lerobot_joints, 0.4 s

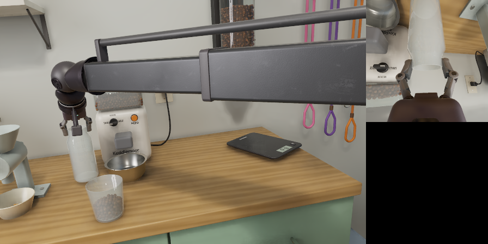R joints -92 230 261 -20 -62 38, 68 1063 170, 29 48 -83, -86 51 0, 51. Torso joints 732. Camera -370 373 378, 79 56 -27, 56 -83 -8
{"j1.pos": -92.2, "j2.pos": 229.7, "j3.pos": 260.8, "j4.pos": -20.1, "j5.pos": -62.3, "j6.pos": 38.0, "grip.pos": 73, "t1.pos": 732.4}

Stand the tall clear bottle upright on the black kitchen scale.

{"j1.pos": -92.2, "j2.pos": 229.8, "j3.pos": 260.9, "j4.pos": -20.1, "j5.pos": -62.3, "j6.pos": 38.0, "grip.pos": 65, "t1.pos": 781.3}
